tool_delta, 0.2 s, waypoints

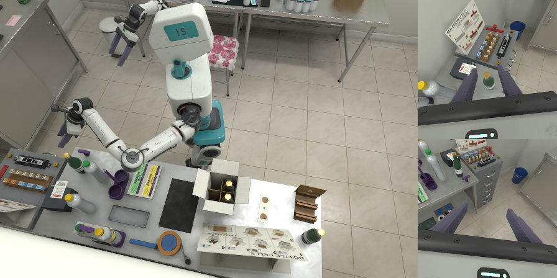R -509 940 1008, -58 71 -41, -58 0 82, 101. L -706 1004 556, -67 71 -22, -30 0 95, 52. Base. Camera 1315, -2 88 48, 100 2 0

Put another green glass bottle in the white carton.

R500499501 L461489565 B500500500
